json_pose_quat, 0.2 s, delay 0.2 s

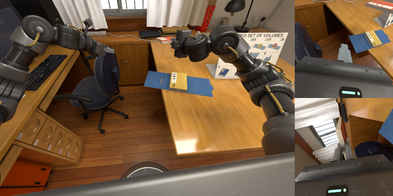R 692 -218 290, 95 12 -27, -28 0 -96, 11. L 717 113 246, 55 -61 -57, -74 -67 0, 0. Base. Camera 126 -10 542, 62 -8 -78, -13 -99 0
{"right": {"position": [0.692, -0.218, 0.290], "rotation": [0.460, -0.590, 0.538, -0.389], "gripper": 0.011}, "left": {"position": [0.717, 0.113, 0.246], "rotation": [0.189, 0.811, -0.359, 0.422], "gripper": 0.000}, "base": [0.000, 0.000, 0.000]}

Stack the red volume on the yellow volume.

{"right": {"rotation": [0.461, -0.589, 0.537, -0.390], "gripper": 0.000}, "left": {"position": [0.717, 0.114, 0.247]}, "base": [-0.021, 0.002, -0.209]}
